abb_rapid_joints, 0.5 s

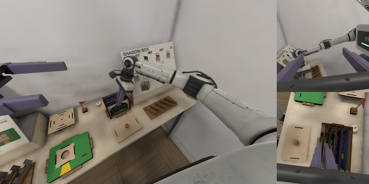R joints 72 19 -71 70 -92 83 -55, 531 -16 112, -9 38 -92, 98 22 0, 8. L joints 33 36 4 115 -57 83 -32, 376 117 427, -2 -100 -7, -100 2 2, 128. Torso joints 384. Base. Camera 148 -25 557, 68 -21 -70, -30 -95 0
T_ROB_R: MoveAbsJ [72.2,18.5,-70.5,70.0,-91.7,83.4,-55.3], vmax, fine, tool0;
T_ROB_R: g_MoveTo 8.3;
T_ROB_L: MoveAbsJ [32.8,35.8,4.1,115.5,-56.8,82.6,-32.4], vmax, fine, tool0;
T_ROB_L: g_MoveTo 128.0;
Set_torso [384.4];
Set_base [0.0,0.0,0.0];

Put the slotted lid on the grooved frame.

T_ROB_R: MoveAbsJ [74.2,23.4,-69.0,81.9,-91.7,84.4,-40.2], vmax, fine, tool0;
T_ROB_R: g_MoveTo 37.8;
